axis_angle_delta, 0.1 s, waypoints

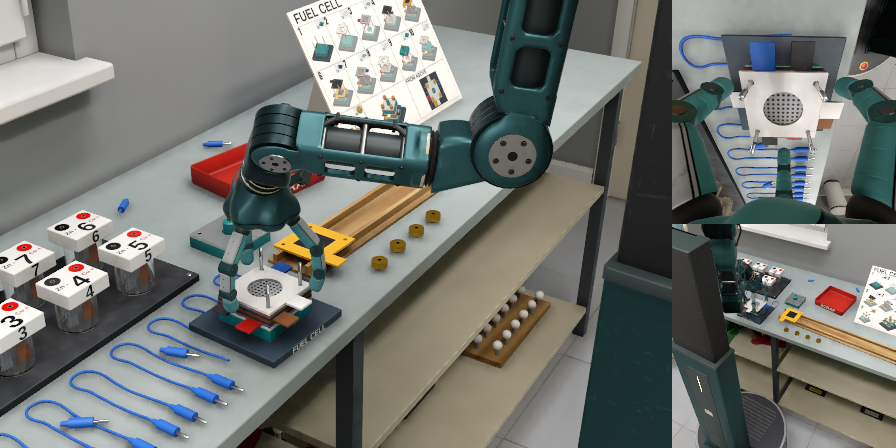R 385 122 75, 0 0 -100, -88 47 0, 118, tips 0 -67 153, 58 34 153, -58 34 153. Base. Camera -341 933 744, 53 -70 -48, -80 -60 0

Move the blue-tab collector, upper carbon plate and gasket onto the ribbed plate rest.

position: 0.0 0.0 -1.8; gripper: 11.9; thumb: 0.0 -0.1 0.0; index: 0.0 0.0 0.0; middle: 0.0 0.0 0.0
base: 0.0 0.0 0.0
